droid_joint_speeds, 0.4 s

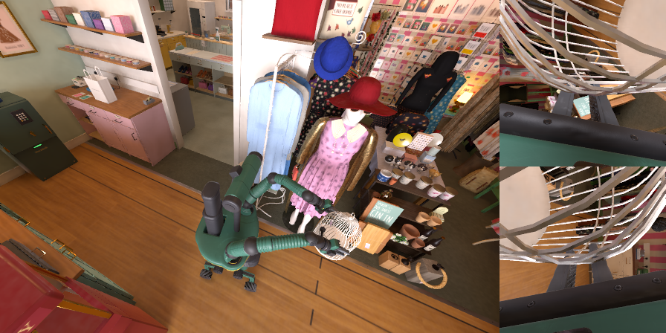R joints 37 22 60 73 143 -35 -70, 708 -137 625, 87 11 -48, 47 8 88, 22. L joints 41 40 95 76 95 -60 -41, 694 113 626, 88 0 -48, -48 3 -88, 23. Torso joints 370. Base. Camera 209 -649 1675, -12 70 -70, 97 22 5

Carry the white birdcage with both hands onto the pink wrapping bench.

[0.00, 0.01, 0.00, 0.00, 0.00, 0.00, 0.00, 0.80, -0.01, 0.00, -0.01, -0.01, 0.00, 0.00, 0.00, 0.80, 0.000, -0.303, 0.122, -0.185]
